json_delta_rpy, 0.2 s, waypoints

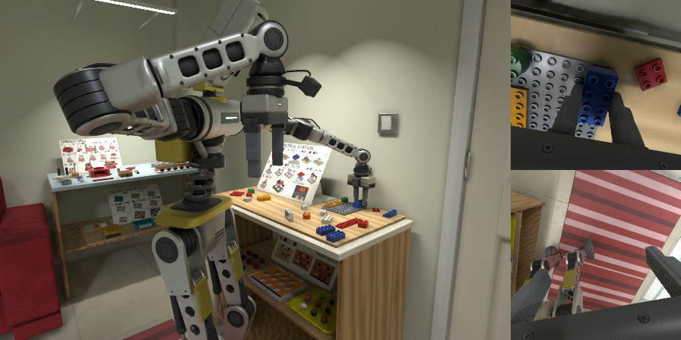R 350 -330 351, 0 0 -100, 0 -100 0, 110. L 469 544 46, 0 0 -100, 85 -53 0, 30. Base. Camera 538 -841 442, -38 91 -18, 92 38 -2

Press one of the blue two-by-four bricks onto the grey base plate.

{"right": {"position": {"x": 0.1, "y": 0.1, "z": 0.0}}, "left": {"position": {"x": 0.1, "y": 0.0, "z": -5.0}, "rotation": {"roll": -0.1, "pitch": 0.5, "yaw": 0.0}, "grip": 0.00}}
